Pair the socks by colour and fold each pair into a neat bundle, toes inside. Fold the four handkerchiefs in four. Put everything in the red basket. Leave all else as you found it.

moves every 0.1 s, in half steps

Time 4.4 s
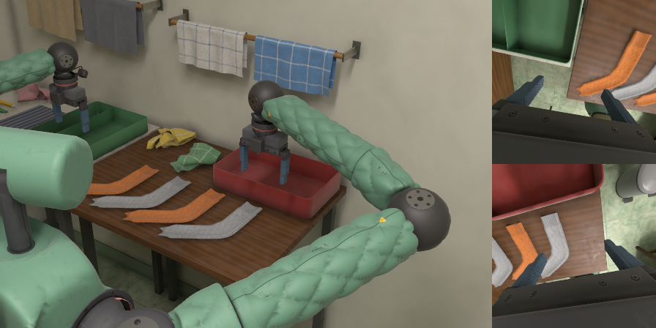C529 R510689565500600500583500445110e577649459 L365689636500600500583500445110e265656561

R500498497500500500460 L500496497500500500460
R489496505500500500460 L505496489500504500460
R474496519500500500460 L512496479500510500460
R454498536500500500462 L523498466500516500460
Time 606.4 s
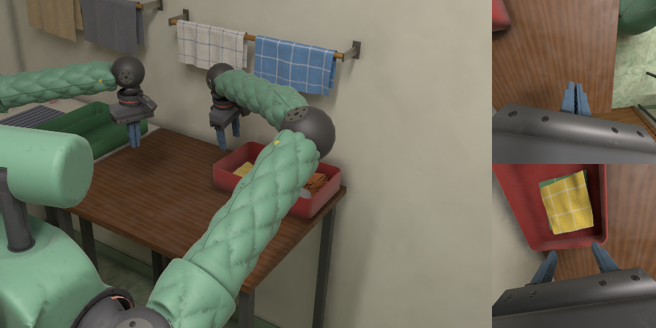C529 R486697629510598515449518416065e529628504 L419687602500600499419500441003e296653583

hold
R499498498502500503500
R496500501506502505500
R492506506509502509500e499520508
R487510509512502513500e500520510
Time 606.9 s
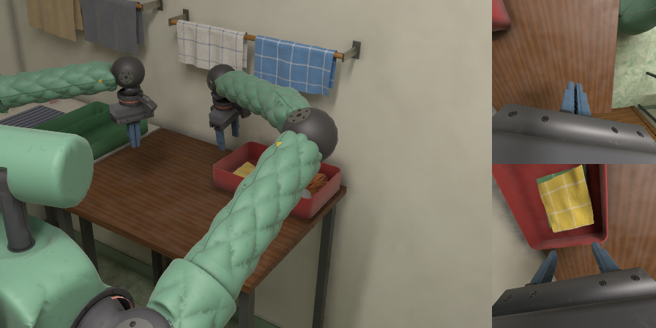C529 R485697630507598518448519417065e530629503 L419687601500600499419500441003e296653583

R484510512514504519500e508524504
R481510514518506522500e516526501
R477510516522506526500e520530500
R473508517522508531500e523534498
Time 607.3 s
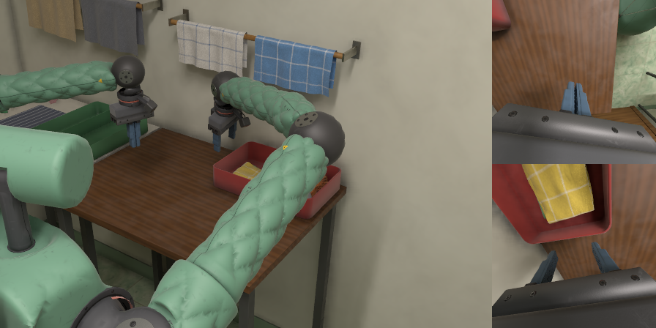C529 R481700634493595529442520421065e534630501 L419686602500600499419500441003e296653583

R471504518525510534500e525536497
R471498518527510537500e530534491
R470492517526512540500e530534491
R473486514527514544500e533538488
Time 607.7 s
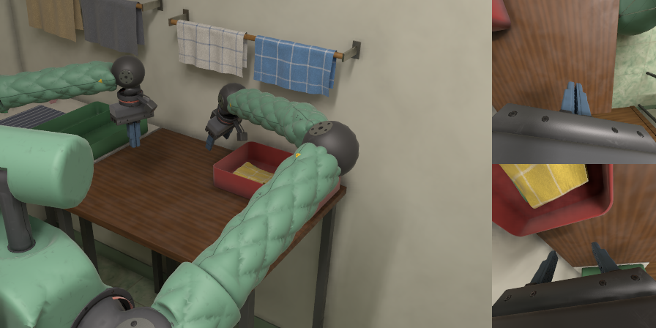C529 R475701638473584547431517429065e541634497 L419687602500600499419500441003e296653583

R477480512528514546500e535540487
R483474510527516547500e535540484
R487466507528516549500e537546486
R495460504526518550500e537546483
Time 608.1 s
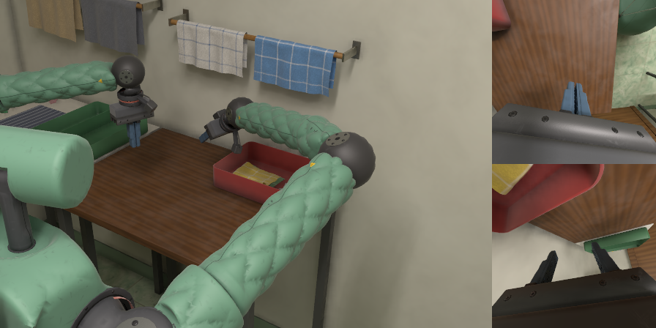C529 R470696641455561565420505440065e549638492 L419687602500600499419500441003e296653583

R502456499525518548500e535548484
R508454494525518548500e534546483
R516454491524518547500
R522454489523518545500
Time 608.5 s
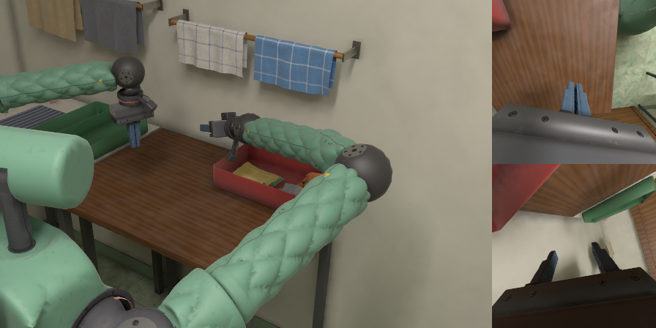C529 R472689641448534578415487449065e556641486 L419687601500600499419500441003e296653583

R525454487520516542500
R527458483519516540500e531556485
R533460481517514537500e527548486
R528466480515512531500e522546489
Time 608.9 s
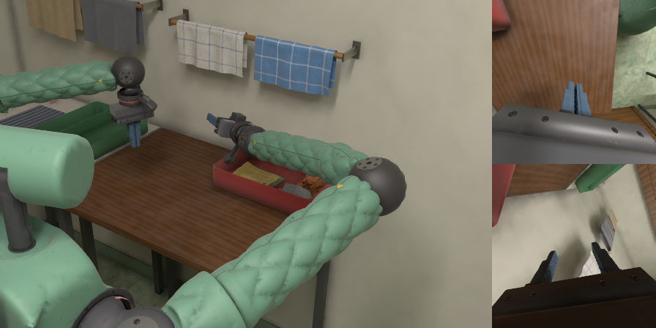C529 R478680638453505588416466457065e562646480 L419687602500600499419500441003e296653583

R529470482513512528500e519544492
R524476482513510525500e515540494
R523480484511508519500e510532497
R518486487508506514500e509530499
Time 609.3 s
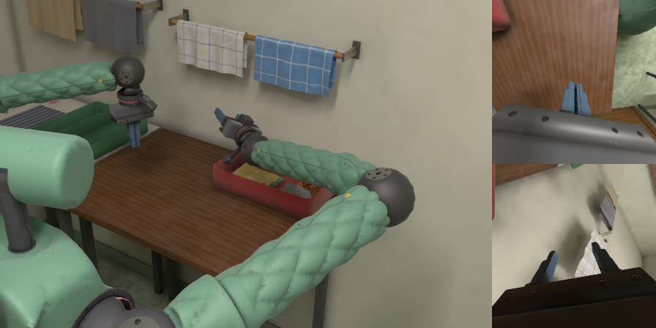C529 R484675635460490591420456460065e566649477 L419687602500600499419500441003e296653583

R511486492e502524506
R504492495502500503500e499520508
R499494496501500502500e497518510
hold
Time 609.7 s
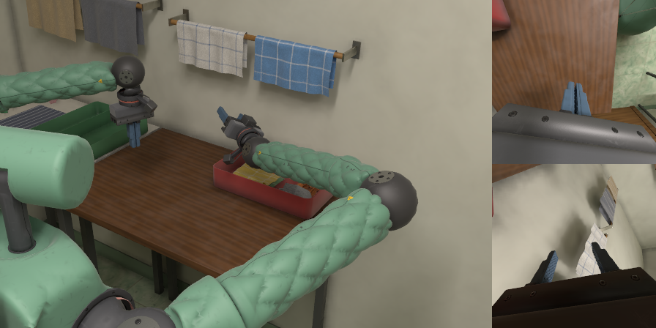C529 R485674634462487591421453460065e567650476 L419687602500600499419500441003e296653583

hold
R509490491504502505493
R518484484507506513500
R530478476510510520500
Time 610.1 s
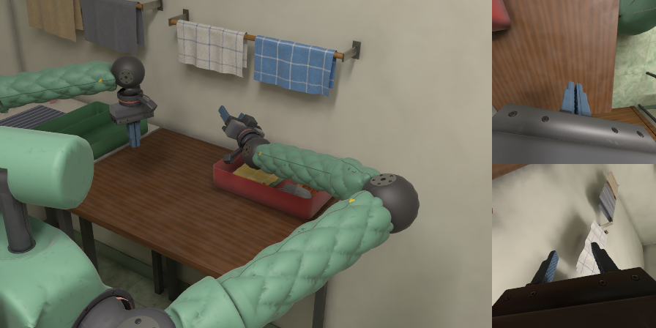C529 R487673633464484592422451461058e568652475 L419687602500600499419500441003e296653583

R538472470513512525493
R544472468514512527500e519550486
R544474466516512528493e520550483
R547478463516512528500e518552484
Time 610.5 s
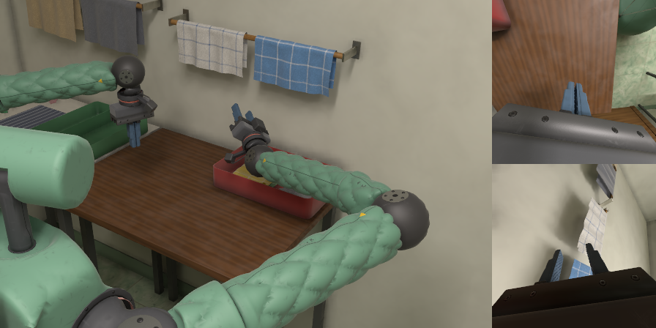C529 R495668627476470592429441462044e573659470 L419687601500600499419500441003e296653583

R546482462516512528493e515550487
R549486462516512528500
R550488459517514527493
R554492459517514527500
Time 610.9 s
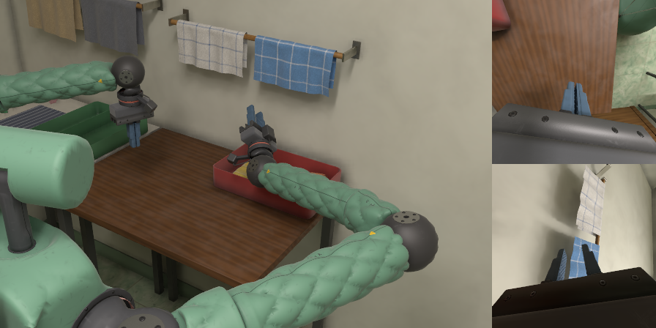C529 R505666620492457590438431461030e577668465 L419687602500600499419500441003e296653583

R553492457517512527500e511552485
R552492455518512524500e509548486
R556492452519514526500e510548483
R554492451519514526500e508546484
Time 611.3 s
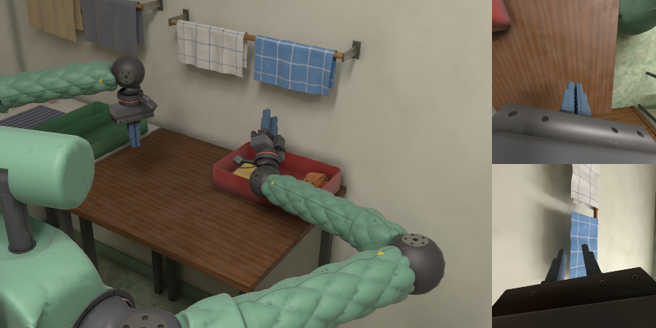C529 R516664611509447584448426458030e580677460 L419686602500600499419500441003e296653583

R557496449519514526500
R554496449519514523500
R554502441520514525500e506552481
R551502438520514525500e504546482
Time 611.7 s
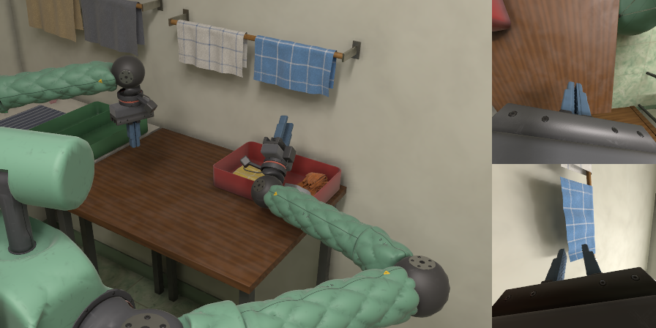C529 R528665600527439575457423453030e582686454 L419687602500600499419500441003e296653583

R550504439519514523500e504540482
R541506448516512518500e502536486
R531502461512508513500e500526493
R515500477507504507500
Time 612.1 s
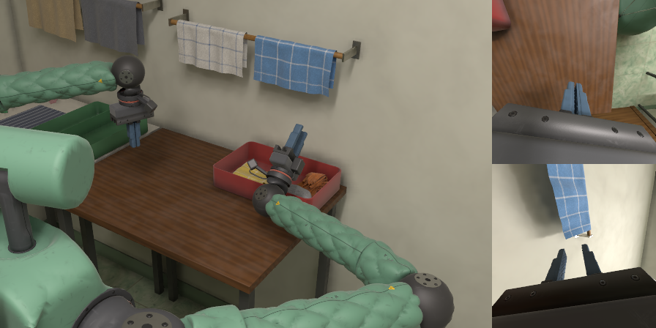C529 R536666590541436565464423447030e584692450 L419687602500600499419500441003e296653583

R505500489
R500496497
hold
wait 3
L505498496500502497500
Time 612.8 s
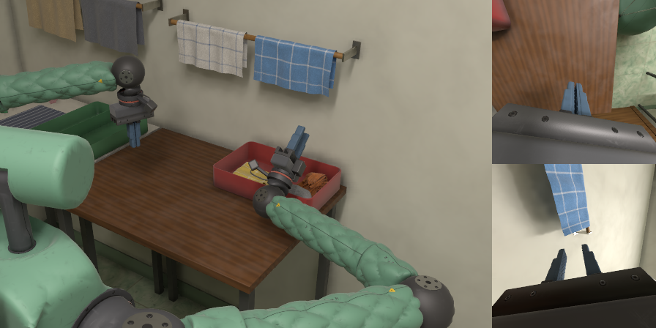C529 R537666589542436564464423447030e584693449 L419687602500600499419500441003e296653583

L514500495499504496500
L524504492499506491500
L537506490498508487500e519498509
L546508489497512482500e519498509
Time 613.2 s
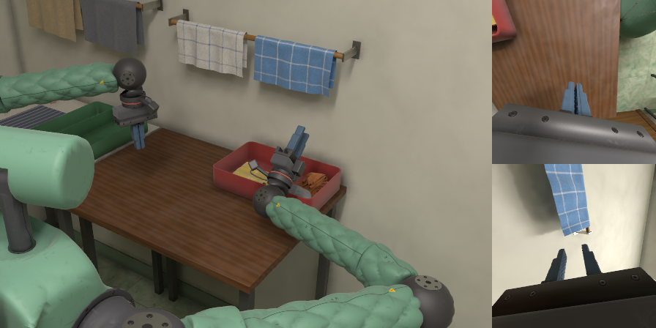C529 R537666589542436564464423447030e584693449 L424688601506600498417504444003e297654583

L555508487498514480500e523500511
L564508486497516475500e524504512
L574506483496516471500e524502512
L580506481497518468500e527500513
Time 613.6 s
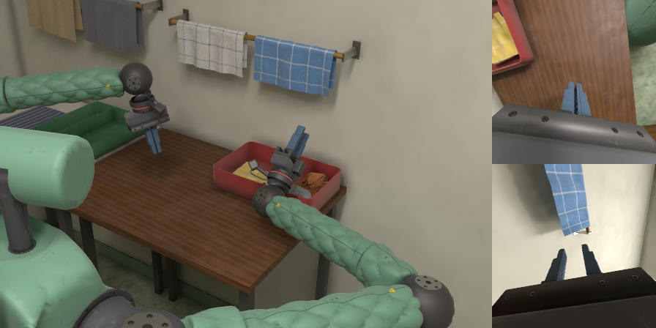C529 R537666589542436564464423447030e584693449 L437690598523597494413517453003e300653585

L584504479497518465500e527502513
L592500478499520461500e531506515
L595496478500520458500e533504515
L597492477500518456500e533506515
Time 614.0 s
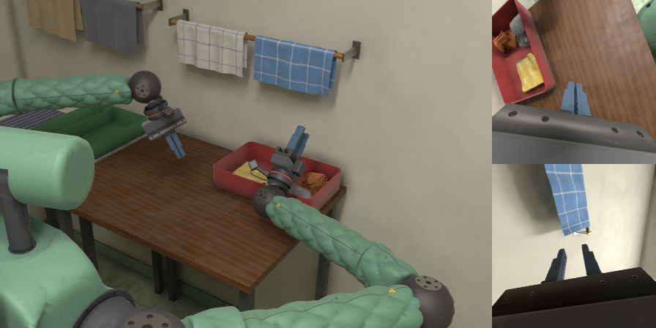C529 R537666589542436564464423447030e584693449 L455691594546588488415539465003e305653587

L595486478502516454500e533506515
L596480480503514453500e536508516
L593474485505512452500e536510516
L588472486506510451500e535506514
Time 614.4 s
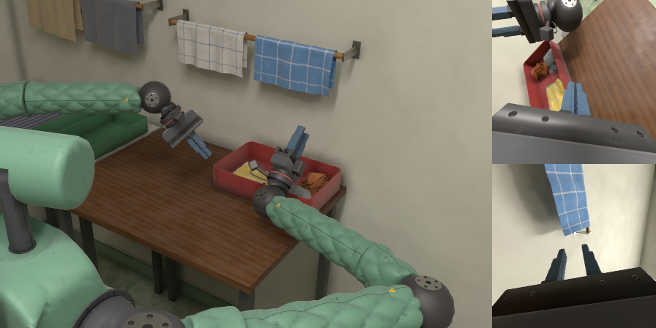C529 R537666589542436564464423447030e584693449 L475688591570570483429565474003e310653589

L583468489506506451500e538508515
L579464493509504451500e538510515
L572464497510500453500e538512515
L566462502510496453500e538512515
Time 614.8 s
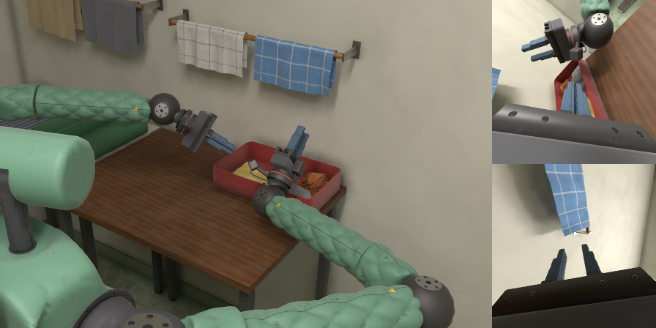C529 R537666589542436564464423447030e584693449 L491682590588544484454587481003e316653591

L556462506510494456500e535514514
L550464508512492459500e535516514
L541464510512490462500e537518513
L535466511510488466500
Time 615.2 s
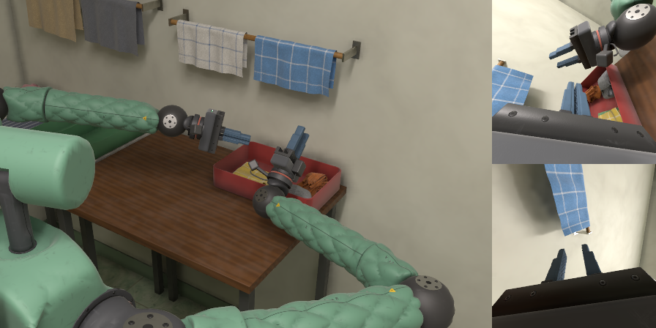C529 R537666589542436564464423447030e584693449 L502675592598517491482597487003e322652593

L527468513509486469500
L522474514512486472500
L517476513510486476500
L514478512508488480500e525526511
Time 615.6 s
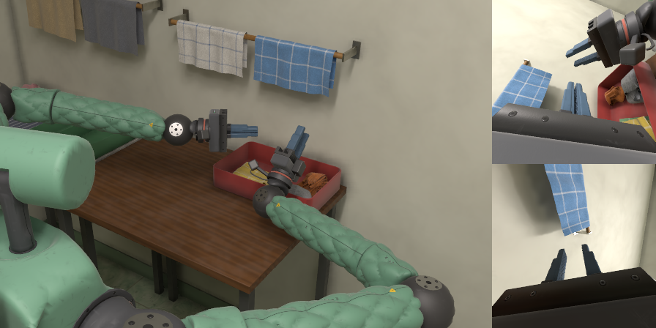C529 R537666589542436564464423447030e584693449 L506670596600498501502600493003e326652594

L510482510506488481500
L507486510505490484500
L505488506505492489500
L502490503504494492500
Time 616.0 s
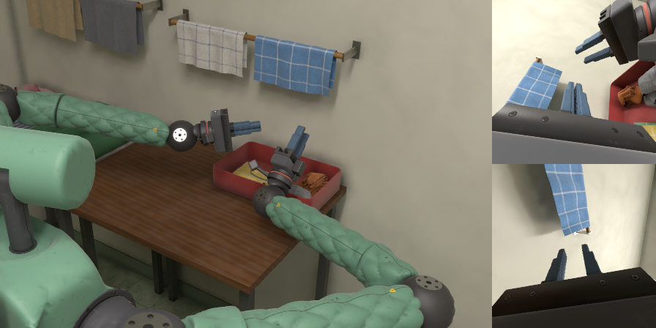C529 R537666589542436564464423447030e584693449 L508668598599487507513599497003e329654595

L501492502
L502496499500498497500
L500496497
hold
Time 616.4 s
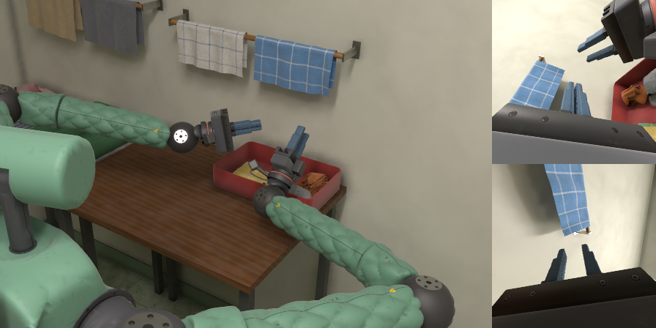C529 R537666589542436564464423447030e584693449 L508667599598484510516599498003e329655595

hold
hold
R502496499501500502510 L502490506502494496538
R504496502 L505486516506490491500
R506496505502500499500 L506480525509484486500
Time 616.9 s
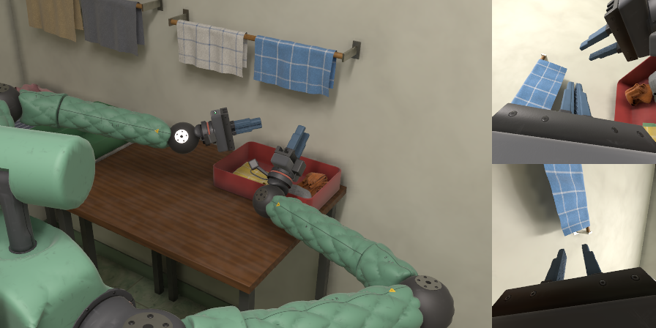C529 R537666590542436564465423446039e584693450 L508666601597481513519598501013e330654595

R506496508 L506478535512478482500
R507496510502500499500 L504476539512476479500e539514509
R510496510 L501482539512476479500e537522510
R511494512502500499500 L498486538512476479500e537524510
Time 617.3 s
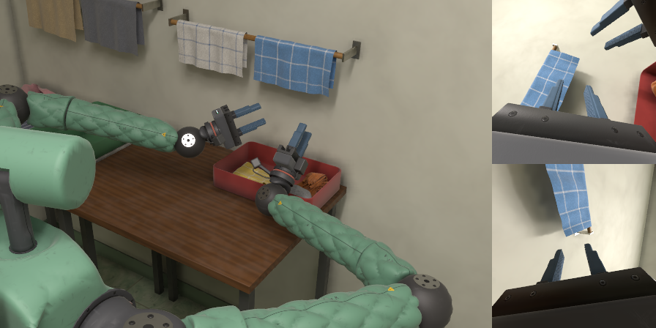C529 R539666592542435563464424446040e583693451 L509662609591467525531594513041e335656597

R511494512 L495488538512474479500
R511494515502500499500 L491490539510474480500
R511494515503500498500 L488494538509472481500
R512492516 L487496539510472483500e540526508
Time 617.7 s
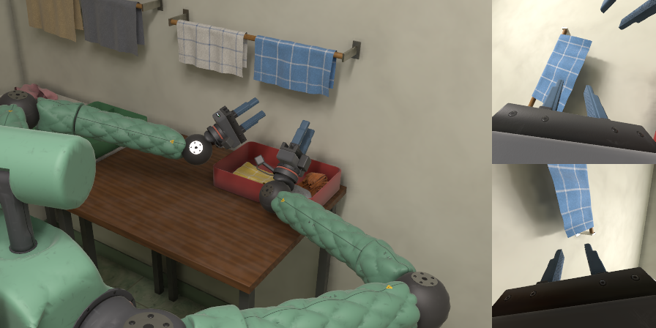C529 R541665596541433562463425445040e582693453 L508661618579452538540588526041e340661598

R515494517503500498500 L485498538510472483500
R513492518 L483496537510472483500
R513492518503500498500e489500523 L481498536510470483500
R510490517504500499500e489500523 L477502534508470484500
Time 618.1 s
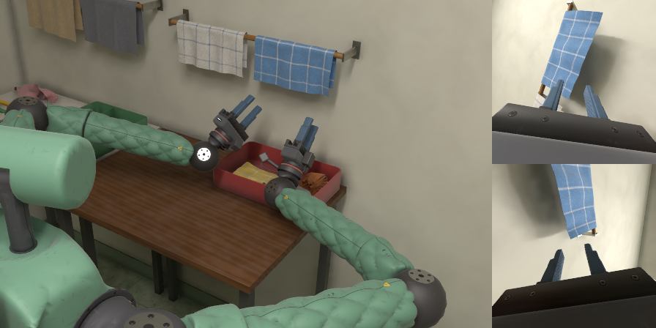C529 R544665599540432561462427443040e581693455 L505661625566442547543581539041e345665599

R512490516506500498500e489500523 L473504534508470484500
R513492518503500498500 L473508534508470487500
R514490519505500496500 L479506532508472487500
R515488524505500496500 L491502529508476487500e550526504
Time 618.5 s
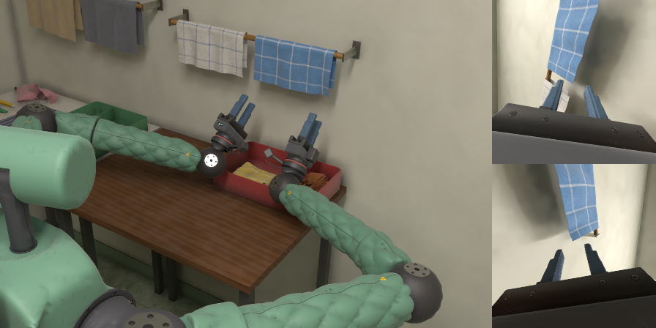C529 R547663604539429559461430441040e580692458 L499663634547432557541574554041e350671600

R519486526505500496500 L503494528509482489500e551518503
R524478530506500495500 L518482532510490490500e556514502
R523476532506500495500 L524476537509496491500e554508500
R519476530506500495500 L525474534508500494500
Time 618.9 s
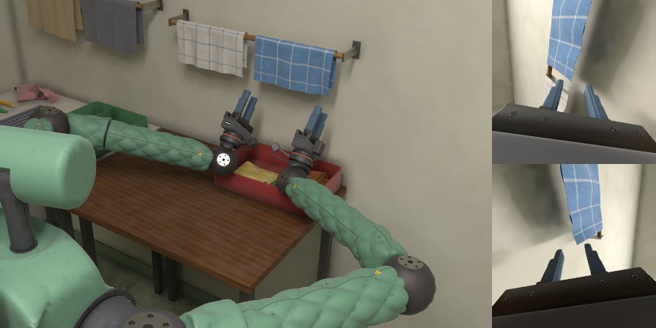C529 R551660611536425555459434438040e578690463 L502660641536425556541566562041e359672600

R516482523505500496500 L520482528505500496500
R509486513 L510486517
hold
L498494497
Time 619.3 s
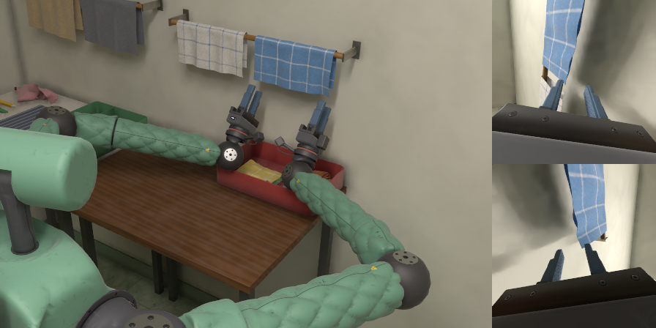C529 R553658615535423554458436436040e576690466 L505658645535424554542564564041e362672600

hold
hold
hold
hold
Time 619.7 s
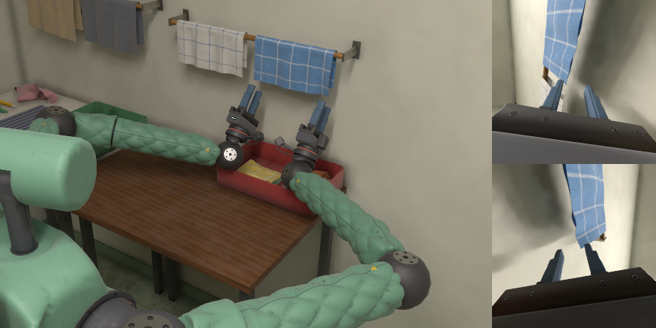C529 R553658615535424554458436436040e576690466 L505658645535424554542565564041e362672600

hold
hold
R499496498
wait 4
R498492497 L500492497
R499488498e492496513 L500486497
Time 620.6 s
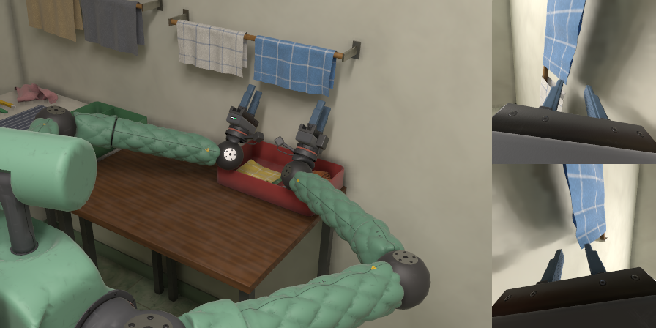C529 R553658615535424554458436436040e576690466 L505658645535424554542565564041e362672600

R500482497 L499480498
R500476497 L498476497
R500478497 L499476498
R499474498 L500474500
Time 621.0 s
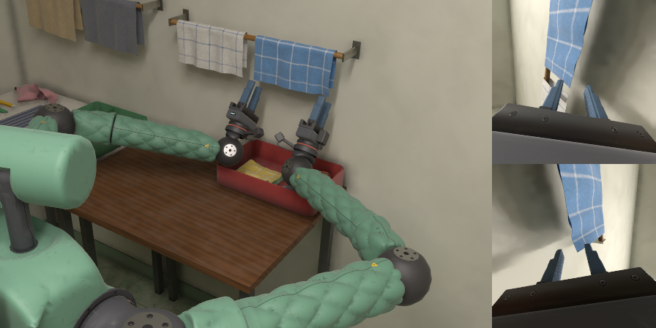C529 R553654615535423554458436436040e576688466 L505654645535424554542565564041e362670600

R499476498 L500474500
R500474497 L500474497
R500474497 L500472497
R500474497 L500474497
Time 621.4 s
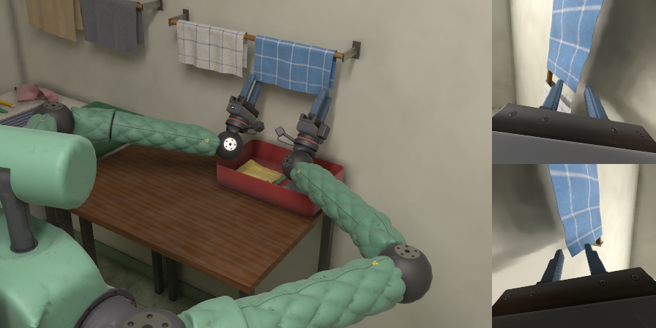C529 R553650615535424554458436436040e576686466 L505650645535424554542565564041e361668600

R499480498 L499480498e514496499
R499484498 L499486498
L500490497
R500494497
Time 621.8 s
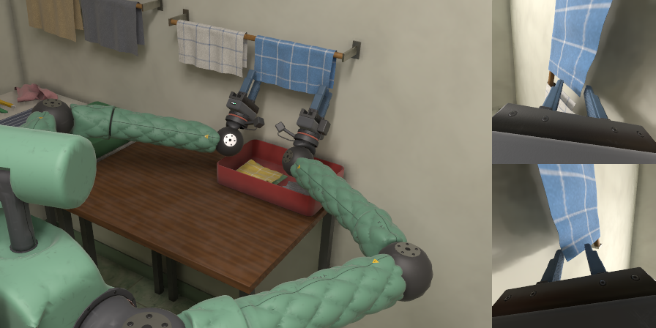C529 R553646615535423554458436436040e576685466 L505647646535424554542565564041e361666600

hold
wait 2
R499498498500500500493 L498496497500500500493
hold
hold
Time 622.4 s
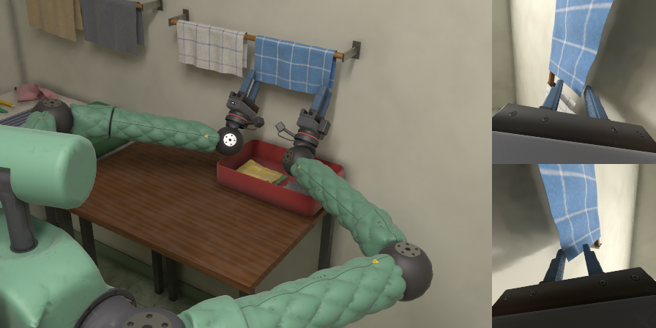C529 R553647615535424554458436436033e576685466 L505647646535424554542565564035e361666600

R500496497500500500493 L500496497502500499493
hold
R499496496500500500493 L500496497500500500493
hold
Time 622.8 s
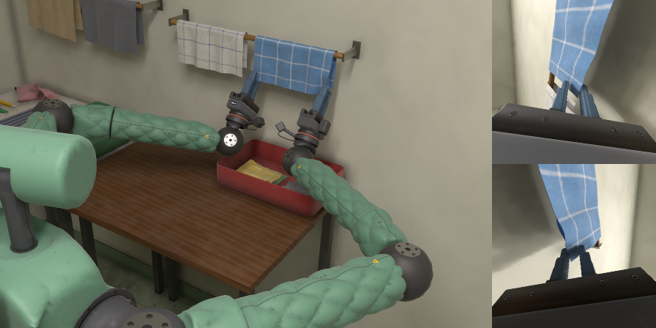C529 R554646615535424554458435436019e577685466 L505647646535423554542564564021e361666600

R498496497500500500493 L498496497500500500493
R499496498
R499496498502500499495e492504513 L500498497501500502495
Re492504513
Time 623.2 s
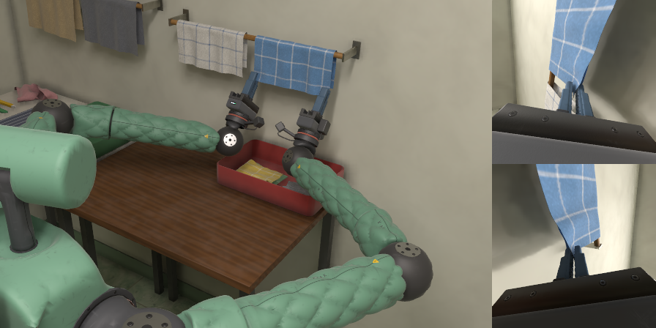C529 R553646615535423554458436436004e576685466 L505647646535423554542564564008e361666600

R500498497500500500497 L500496497500500500497
R500498497
L500496497500500500497
hold
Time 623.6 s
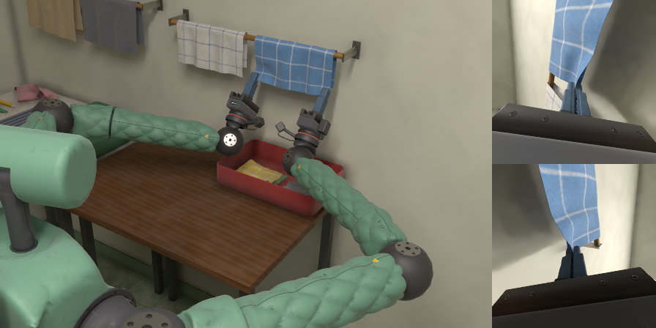C529 R553646615535424554458436436002e576684466 L505647646535424554542564564002e361666600

hold
R499496498501500502504 L498496497500500500504
hold
hold
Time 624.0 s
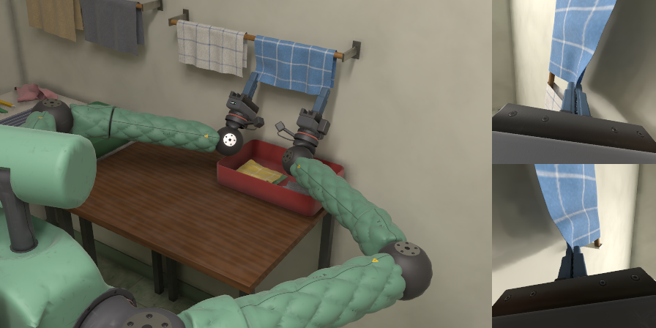C529 R553646615536424554458436436002e576685466 L505647646536424554542565564002e361666600

L500496497
hold
hold
hold
R499496496
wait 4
R496492491497500502500 L497492492497500502500
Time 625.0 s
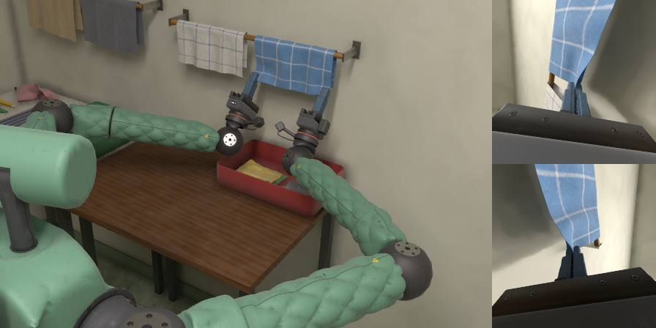C529 R553646615536424554458435436002e576685466 L505647646536424554542565564002e361666600

R490486483491500504500 L492486486492500506500
R484478475484500509500 L485476476484500509500
R479474468481500514500e512484479 L482472471479500512500
R479472464479500515500e514478475 L481472470479500515500
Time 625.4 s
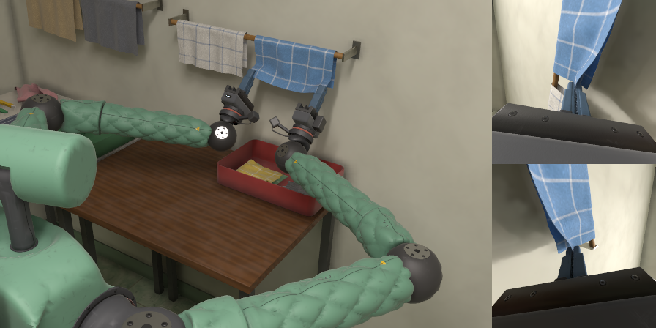C529 R550643610541433562463425444002e579682461 L502643641541433562537575555002e355663600

R478474466479500512500e512478479 L482474471481500514500e489494498
R481478467478500514500e510482480 L482476471479500515500e474474494
R481476470479500515500e508478484 L483478470477502516500e473462493
R478474466477500516500 L479472468477502516500e474462492
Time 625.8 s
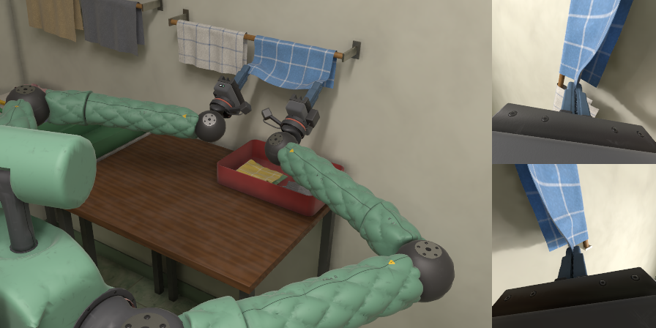C529 R546638604547448571471414457002e582676455 L498638635548449571528586543002e347656598

R477474465477500516500 L478474466476500515500e475474493
R478476466476500515500 L478476466478500514500e480472492
R479478468478500514500 L480478465478500514500e481468491
R482478468479500515500 L481480467477500516500
